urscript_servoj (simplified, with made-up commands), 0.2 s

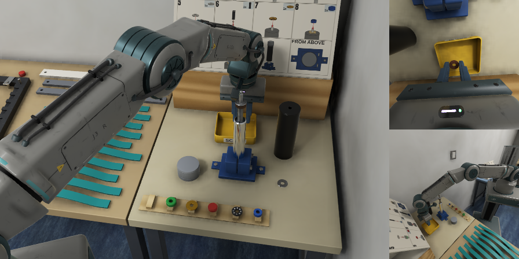R joints 50 76 3 43 -3 61 -24, 523 -529 49, 0 0 -100, 41 91 0, 23. Torso joints 543. Base. Camera -243 -248 762, 72 -14 -68, -24 -97 -5
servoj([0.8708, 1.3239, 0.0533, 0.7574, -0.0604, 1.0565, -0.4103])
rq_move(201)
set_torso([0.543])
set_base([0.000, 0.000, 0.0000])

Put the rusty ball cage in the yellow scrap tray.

servoj([0.8703, 1.3453, 0.0529, 0.7397, -0.0603, 1.0537, -0.4107])
rq_move(255)
set_base([0.000, 0.000, 0.0001])
